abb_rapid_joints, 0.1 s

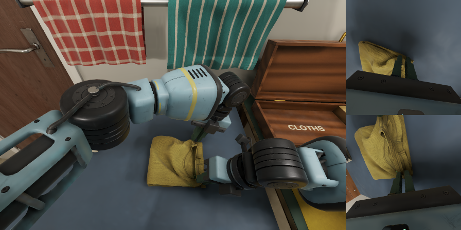R joints 93 47 -76 137 63 -70 90, 380 -73 816, 17 47 -86, 0 -88 -48, 9. L joints 120 -15 -100 53 90 -100 68, 525 -64 817, -5 31 -95, 1 -95 -31, 10. Torso joints 339. Base. Head 3 46. Camera 217 4 1241, 70 4 -72, 5 -100 0
T_ROB_R: MoveAbsJ [93.4,46.7,-76.2,137.1,63.0,-69.9,90.1], vmax, fine, tool0;
T_ROB_R: g_MoveTo 8.8;
T_ROB_L: MoveAbsJ [120.1,-14.6,-99.6,52.6,90.2,-99.8,67.7], vmax, fine, tool0;
T_ROB_L: g_MoveTo 10.0;
Set_torso [338.7];
Set_base [0.0,0.0,0.0];
Set_head [2.9,45.7];

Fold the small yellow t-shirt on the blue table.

T_ROB_R: MoveAbsJ [93.4,47.7,-75.9,137.5,63.5,-69.7,89.6], vmax, fine, tool0;
T_ROB_R: g_MoveTo 15.4;
T_ROB_L: MoveAbsJ [120.1,-14.2,-99.0,53.1,90.3,-99.0,67.9], vmax, fine, tool0;
T_ROB_L: g_MoveTo 12.8;
